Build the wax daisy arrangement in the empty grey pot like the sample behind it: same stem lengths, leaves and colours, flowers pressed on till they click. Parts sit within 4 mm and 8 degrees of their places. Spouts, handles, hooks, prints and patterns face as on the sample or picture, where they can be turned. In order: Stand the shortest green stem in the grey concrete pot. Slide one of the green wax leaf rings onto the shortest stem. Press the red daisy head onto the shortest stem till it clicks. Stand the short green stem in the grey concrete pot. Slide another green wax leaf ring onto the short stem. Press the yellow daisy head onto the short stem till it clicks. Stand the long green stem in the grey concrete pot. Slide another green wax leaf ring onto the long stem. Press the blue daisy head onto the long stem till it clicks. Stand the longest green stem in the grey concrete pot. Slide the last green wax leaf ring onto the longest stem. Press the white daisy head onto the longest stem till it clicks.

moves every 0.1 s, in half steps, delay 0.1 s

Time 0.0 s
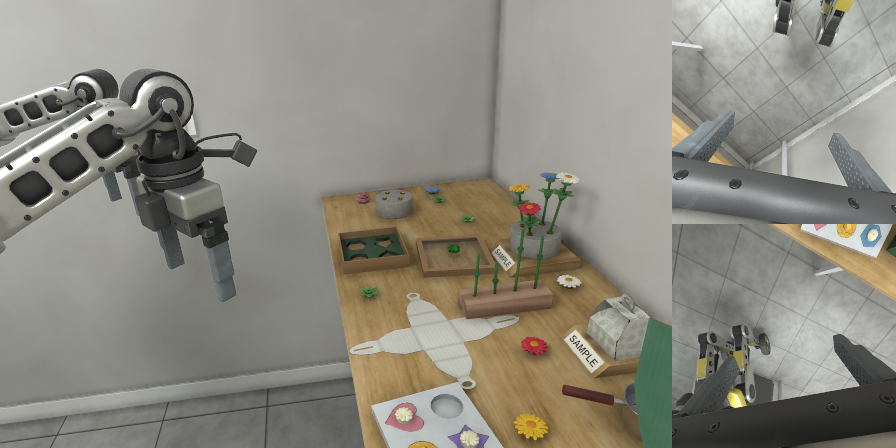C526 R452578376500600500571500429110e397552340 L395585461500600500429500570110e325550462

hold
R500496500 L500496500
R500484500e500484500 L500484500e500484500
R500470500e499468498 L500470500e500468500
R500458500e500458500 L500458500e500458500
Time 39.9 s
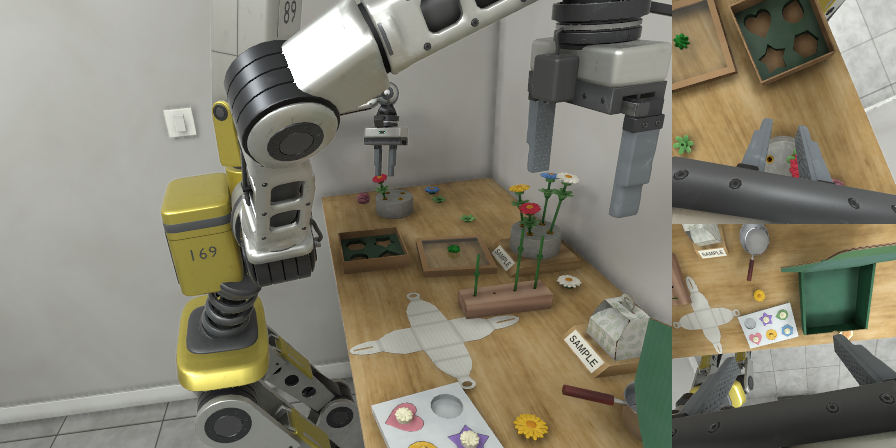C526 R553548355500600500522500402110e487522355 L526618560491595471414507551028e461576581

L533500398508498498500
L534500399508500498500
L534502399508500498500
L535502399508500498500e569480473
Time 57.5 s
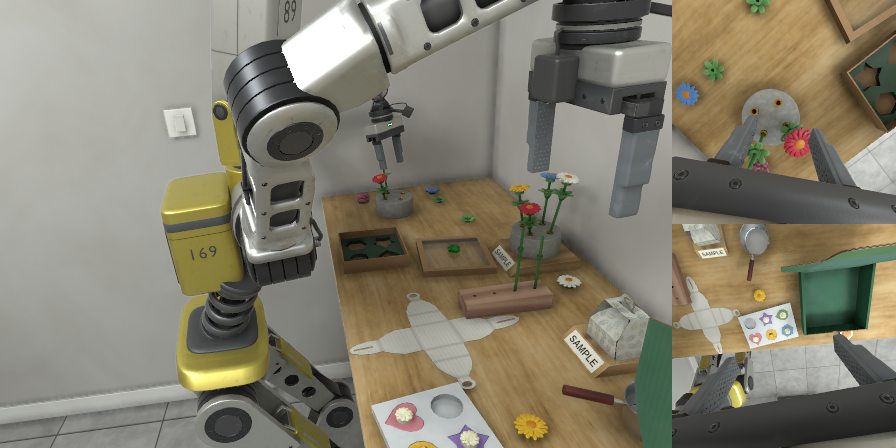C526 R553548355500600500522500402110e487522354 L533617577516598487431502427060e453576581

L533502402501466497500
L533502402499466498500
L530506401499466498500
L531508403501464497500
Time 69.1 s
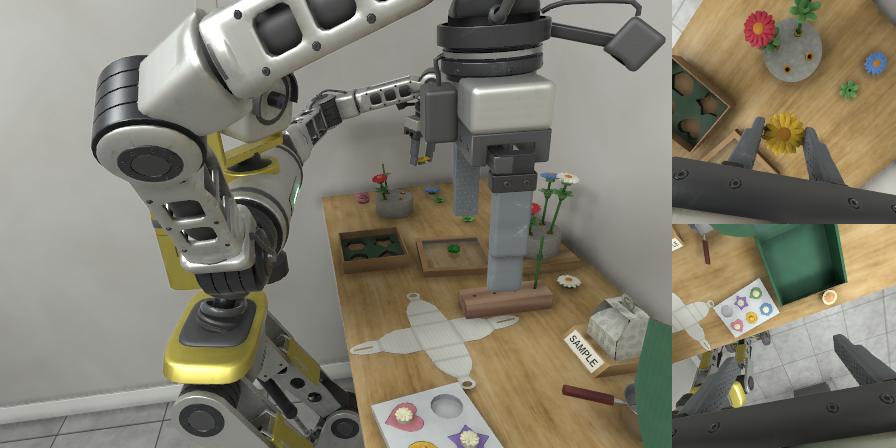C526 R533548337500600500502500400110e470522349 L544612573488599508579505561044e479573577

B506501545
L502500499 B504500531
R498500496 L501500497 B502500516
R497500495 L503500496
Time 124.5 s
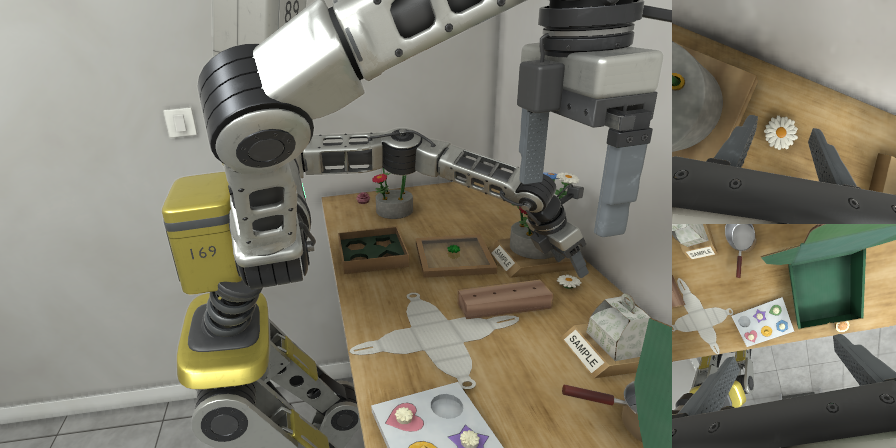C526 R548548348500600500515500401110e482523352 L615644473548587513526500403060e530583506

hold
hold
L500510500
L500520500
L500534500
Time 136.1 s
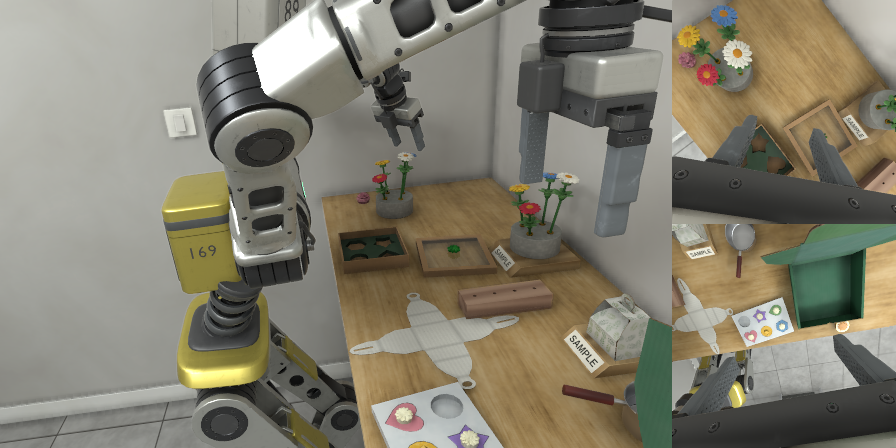C526 R548548348500600500515500401110e482522352 L539591540530591530571500429062e474556575

done
